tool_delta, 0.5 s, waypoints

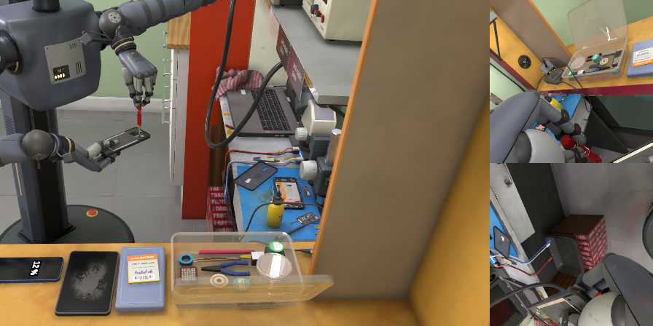R -276 791 1233, 67 -15 73, 23 97 0, 1, tips 14 37 124, 20 54 126, 3 53 125, -12 50 120, -27 49 109. L -223 670 1277, 9 98 -17, -74 18 65, 0, tips 15 -39 124, 24 -53 125, 5 -55 125, -11 -43 56, -22 -42 51. Camera 1711, 6 55 83, 99 -10 0

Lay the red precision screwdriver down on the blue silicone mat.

R500500500500500500499t500528488i500479490m501495498r501495497l500500500 L501500501t497492497i500501500m500509496r500500500l501501501
